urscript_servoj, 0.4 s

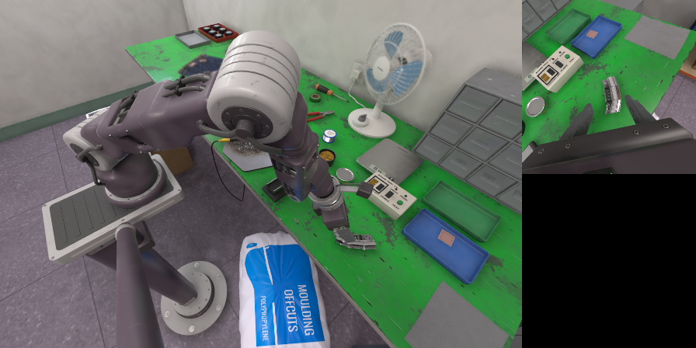R joints 61 58 20 116 -158 25 -36, 495 -338 98, 40 -34 -85, -66 -75 -1, 70. Camera 156 -400 631, 38 50 -78, 79 -61 0
servoj([1.0723, 1.0083, 0.3424, 2.0159, -2.7645, 0.4355, -0.6316])
rq_move(93)

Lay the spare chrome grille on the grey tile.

servoj([1.0730, 1.0305, 0.3401, 1.9925, -2.7692, 0.4385, -0.6355])
